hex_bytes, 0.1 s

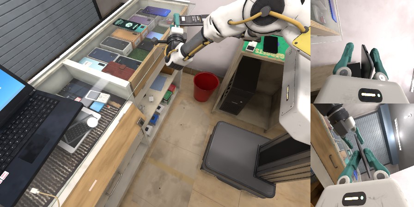R 189 343 597, -97 -24 5, 24 -97 -1, 6. L 57 347 627, 4 -21 98, 25 -95 -21, 40. Camera 1368, -6 84 54, 100 7 0

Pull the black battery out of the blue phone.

800800800800800800FFF7E97EA8057F77FE82671C
